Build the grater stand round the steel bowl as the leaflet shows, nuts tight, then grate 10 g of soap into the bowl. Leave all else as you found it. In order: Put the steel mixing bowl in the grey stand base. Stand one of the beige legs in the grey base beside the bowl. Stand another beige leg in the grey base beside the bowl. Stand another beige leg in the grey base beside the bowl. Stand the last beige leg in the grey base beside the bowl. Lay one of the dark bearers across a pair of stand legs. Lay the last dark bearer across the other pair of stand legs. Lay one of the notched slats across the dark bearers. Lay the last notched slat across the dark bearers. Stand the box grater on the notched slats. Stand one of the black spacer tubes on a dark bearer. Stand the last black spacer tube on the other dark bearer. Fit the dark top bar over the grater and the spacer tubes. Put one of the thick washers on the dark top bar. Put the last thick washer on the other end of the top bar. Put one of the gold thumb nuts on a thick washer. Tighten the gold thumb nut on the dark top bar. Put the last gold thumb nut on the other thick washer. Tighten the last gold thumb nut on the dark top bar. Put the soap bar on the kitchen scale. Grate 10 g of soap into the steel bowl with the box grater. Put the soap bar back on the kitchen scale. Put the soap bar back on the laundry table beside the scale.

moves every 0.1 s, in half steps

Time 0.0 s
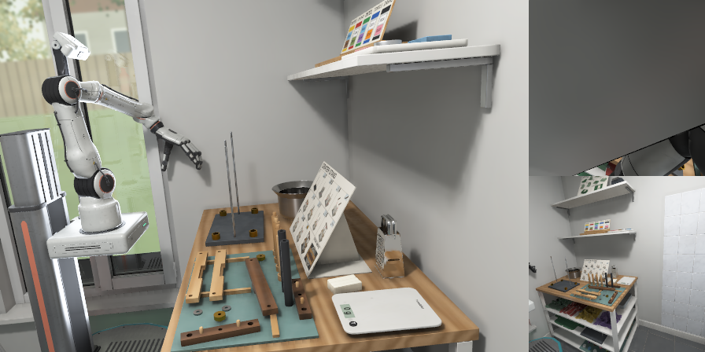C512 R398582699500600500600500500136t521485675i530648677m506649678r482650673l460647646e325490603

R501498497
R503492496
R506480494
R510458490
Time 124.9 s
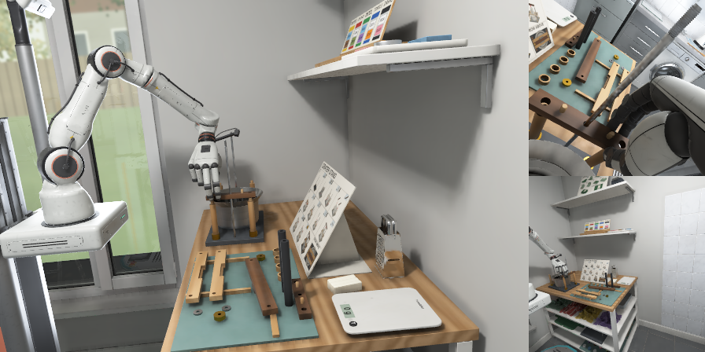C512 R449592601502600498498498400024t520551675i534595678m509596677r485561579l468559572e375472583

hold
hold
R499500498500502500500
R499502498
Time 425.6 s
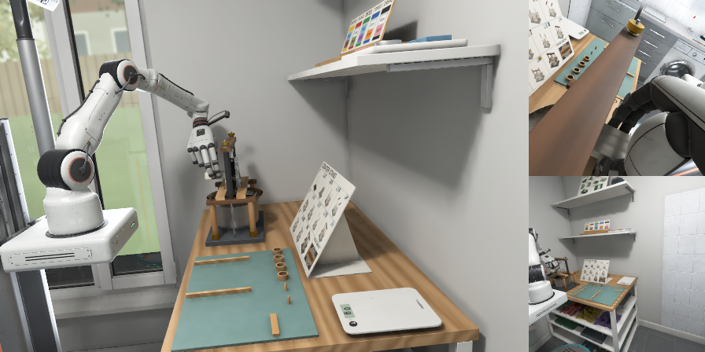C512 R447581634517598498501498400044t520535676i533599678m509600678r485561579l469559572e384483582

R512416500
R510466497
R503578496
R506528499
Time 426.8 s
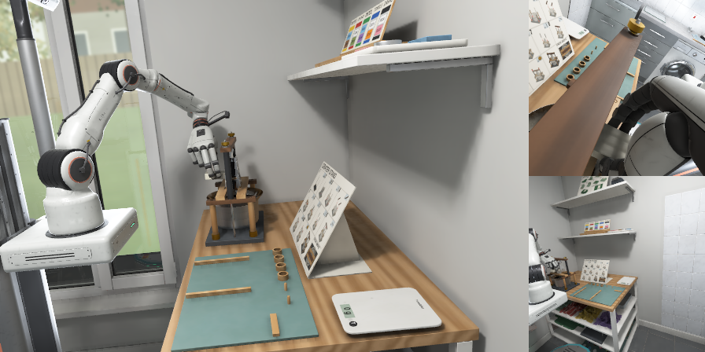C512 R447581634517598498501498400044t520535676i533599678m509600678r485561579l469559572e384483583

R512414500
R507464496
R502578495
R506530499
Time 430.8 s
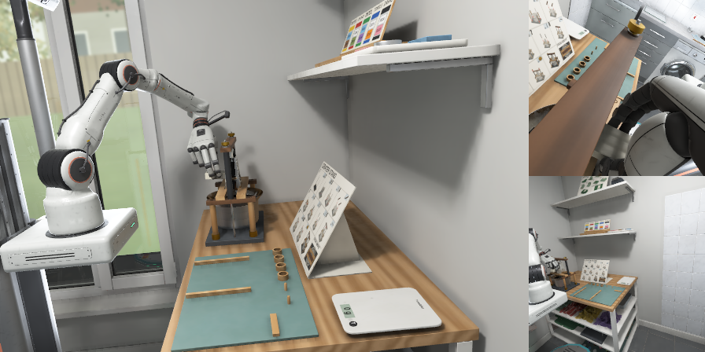C512 R447581634518598498501498400044t520535676i533599678m509600678r485561579l469559572e384483582

R509416500
R507466496
R500592496
R499606498
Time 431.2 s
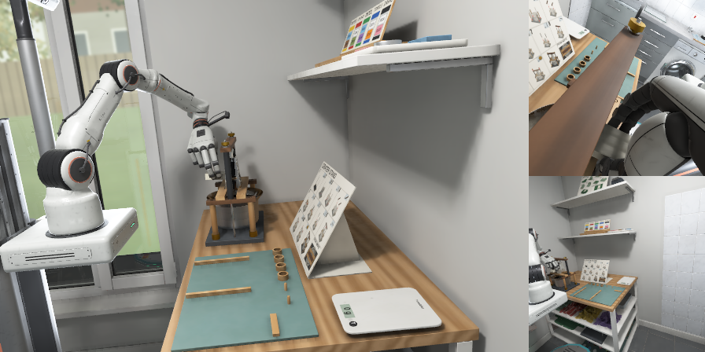C512 R447583635518598498501498400044t520535676i533599678m509600678r485561579l469559572e385483583

R502542499
hold
hold
hold
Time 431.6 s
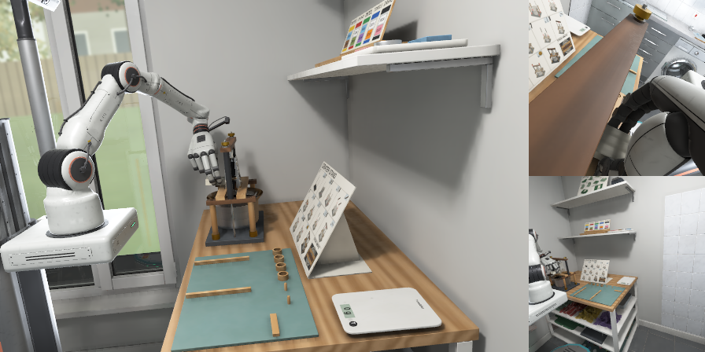C512 R447585635518598499501498400044t520535676i533599678m509600678r485561579l469559572e385484584

R499486498
R495470498
R495440498
R496418497
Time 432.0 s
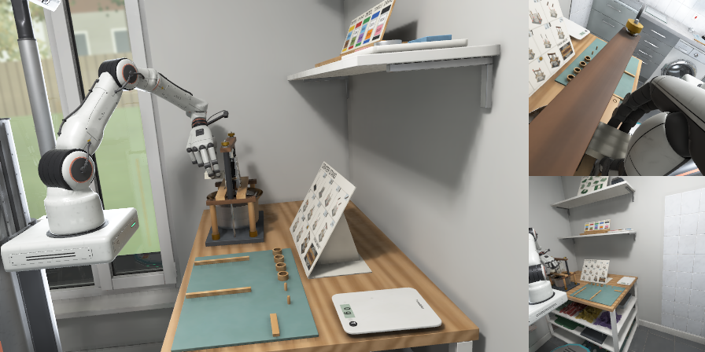C512 R447576635518598499502499400044t520535676i534599678m510600678r485561579l469559572e384482582

R499416498
R501432497
R501462497
hold
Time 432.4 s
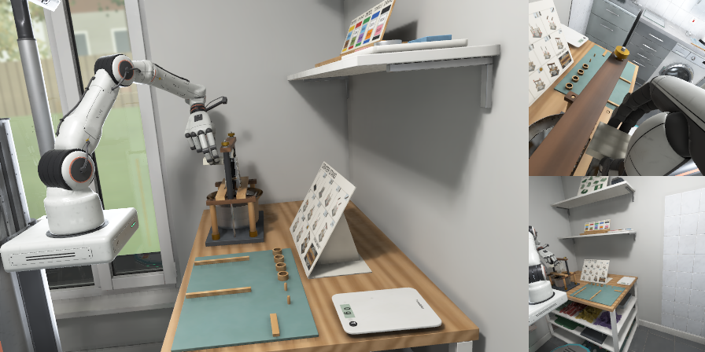C512 R447565635518598499502499400044t520535676i534599678m510600678r485561579l469559572e382479579

hold
hold
R509498500
R516512500
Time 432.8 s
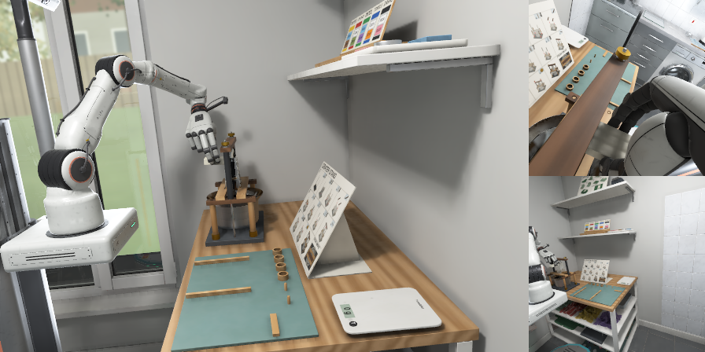C512 R448565635518598499502499400044t520535676i534599678m510600678r485561579l469559572e383480579

R508578498
R501624497
R505534497
R511412499
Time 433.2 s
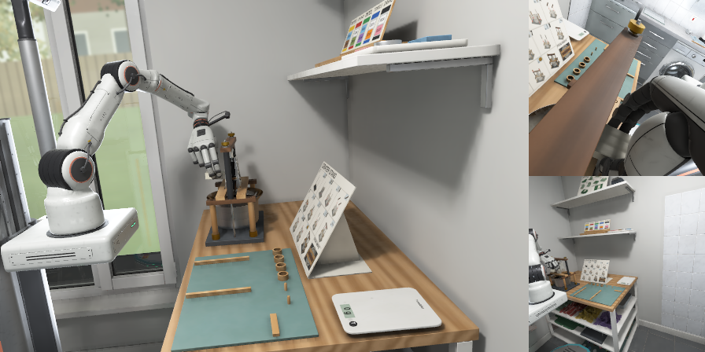C512 R448575635518598498501498400044t520535676i533599678m509600678r485561579l469559572e384483583

R507464496
R502578495
R506528499
R512414500
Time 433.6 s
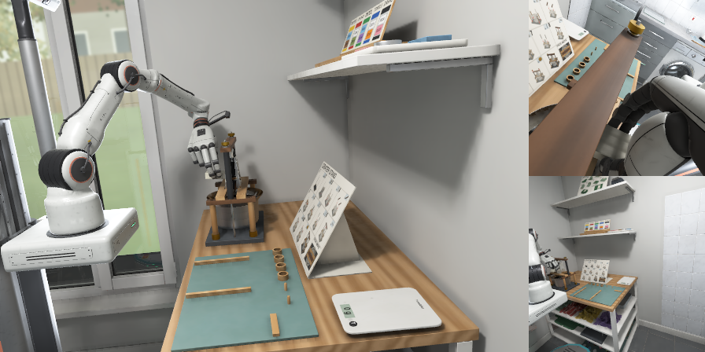C512 R448579635518598498501498400044t520535676i533599678m509600678r485561579l469559572e384483583

R507466496
R502582495
R506528499
R512414500
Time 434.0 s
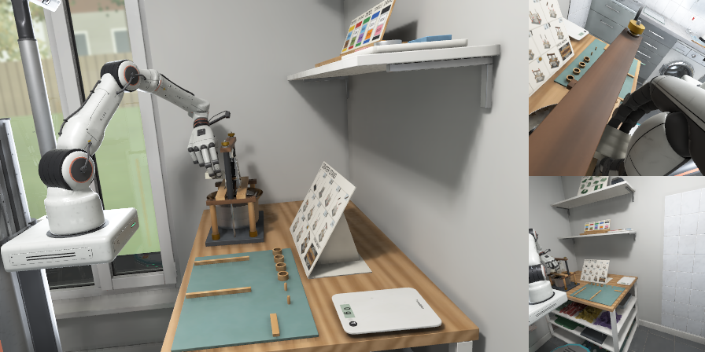C512 R448575635518598498501498400044t520535676i533599678m509600678r485561579l469559572e384483583

R507466496
R502580495
R506528499
R512418500
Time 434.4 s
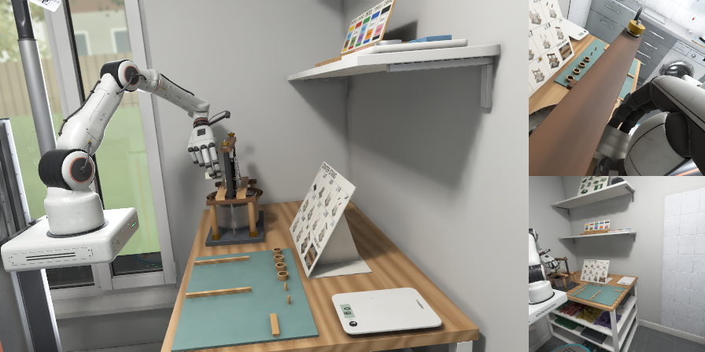C512 R448575635518598498501498400044t520535676i533599678m509600678r485561579l469559572e384483583

R508468498
R502580495
R505528497
R511416499
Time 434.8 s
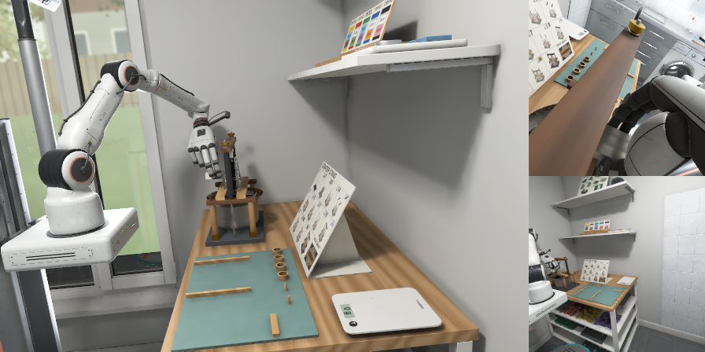C512 R448579635518598498501498400044t520535676i533599678m509600678r485561579l469559572e384483583

R508464498
R503580496
R504530500
R511416499
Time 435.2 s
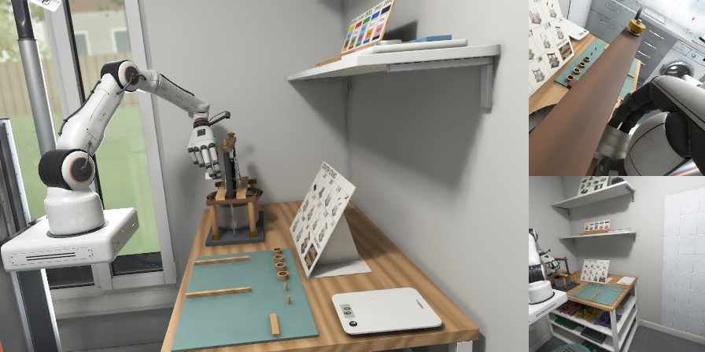C512 R448579635518598498501498400044t520535676i533599678m509600678r485561579l469559572e384483583

R507464496
R502580495
R504528500
R509416500
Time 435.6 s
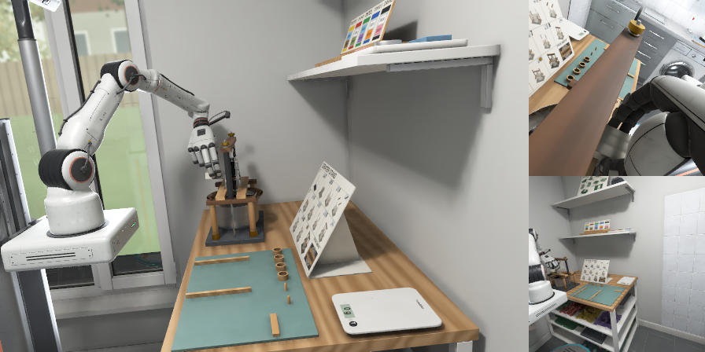C512 R448575635518598498501498400044t520535676i533599678m509600678r485561579l469559572e384483583

R507466496
R502578495
R504530500
R510416501
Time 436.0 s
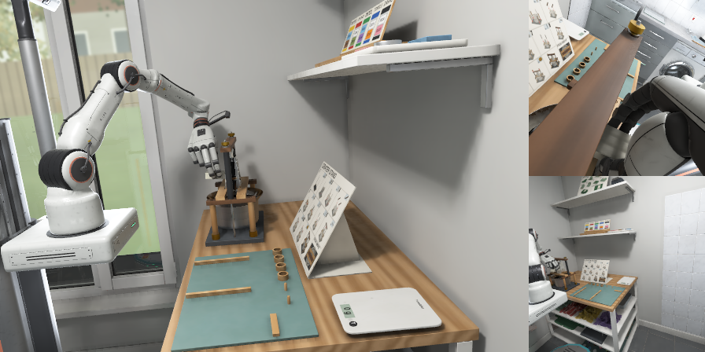C512 R448575635518598498501498400044t520535676i533599678m509600678r485561579l469559572e384483583

R507466496
R502580495
R504528500
R509418500
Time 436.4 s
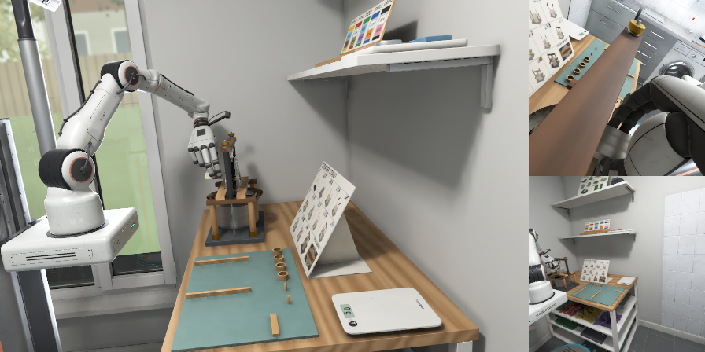C512 R448575635518598498501498400044t520535676i533599678m509600678r485561579l469559572e384483583

R507466496
R502580495
R504530500
R509416500
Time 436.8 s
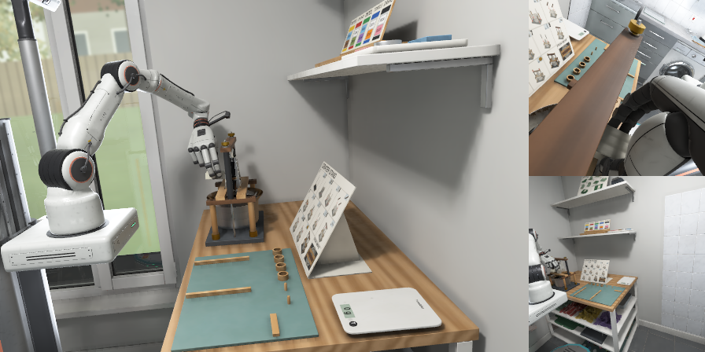C512 R448575635518598498501498400044t520535676i533599678m509600678r485561579l469559572e384483583

R507464496
R502580495
R504530500
R509418500
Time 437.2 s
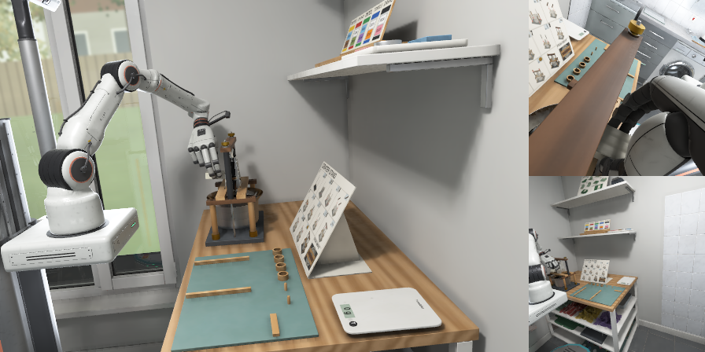C512 R448575635518598498501498400044t520535676i533599678m509600678r485561579l469559572e384483583

R507466496
R502580495
R504528500
R509416500
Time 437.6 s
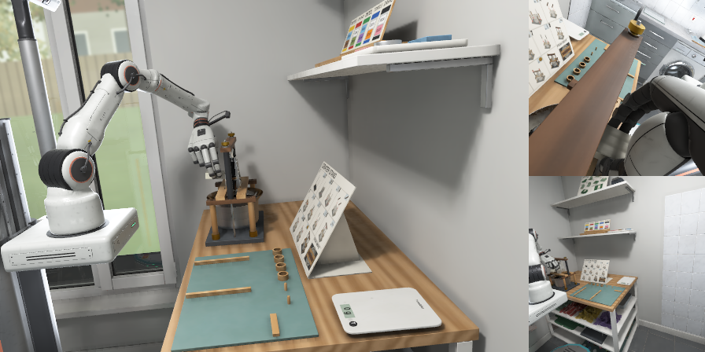C512 R448579635518598498501498400044t520535676i533599678m509600678r485561579l469559572e384483583

R507466496
R502580495
R504530500
R509414500
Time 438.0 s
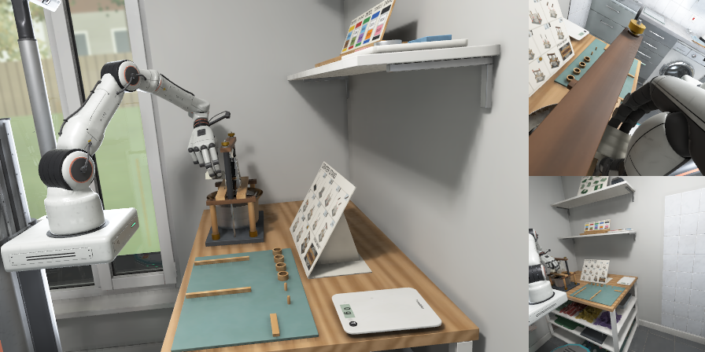C512 R448575635518598498501498400044t520535676i533599678m509600678r485561579l469559572e384483583

R507464496
R502578495
R504528500
R509416500
